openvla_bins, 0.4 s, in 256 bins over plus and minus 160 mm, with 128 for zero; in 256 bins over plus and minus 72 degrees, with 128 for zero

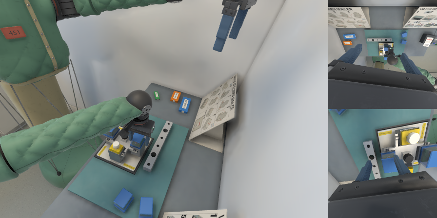R -105 131 683, -11 73 68, -95 -28 15, 62. L 157 -174 402, -11 73 68, -56 52 -65, 110. Base. Camera 740, 11 -72 -68

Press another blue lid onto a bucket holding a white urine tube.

146 182 75 130 119 119 144 128 129 128 128 128 128 255 128 128 128
